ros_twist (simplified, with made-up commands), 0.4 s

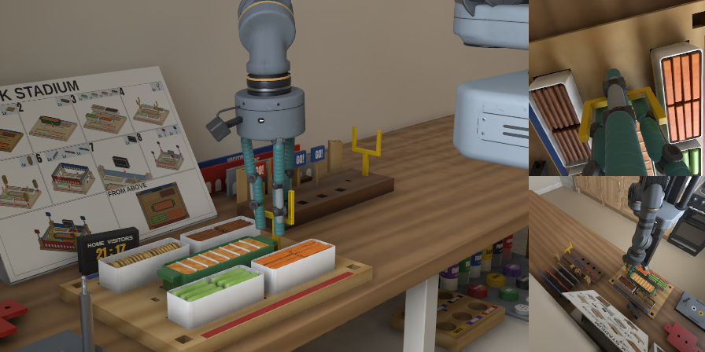R 450 158 76, 0 -6 -100, -87 -50 3, 30. Base. Camera -331 960 456, 68 -68 -27, -71 -71 0

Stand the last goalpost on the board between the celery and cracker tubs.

twist: {linear: {x: 0.001, y: 0.006, z: 0.164}, angular: {x: 0.00, y: 0.00, z: 0.00}}
gripper: {position: 0.030}
cmd_vel: {linear: {x: 0.000, y: 0.000}, angular: {z: 0.000}}
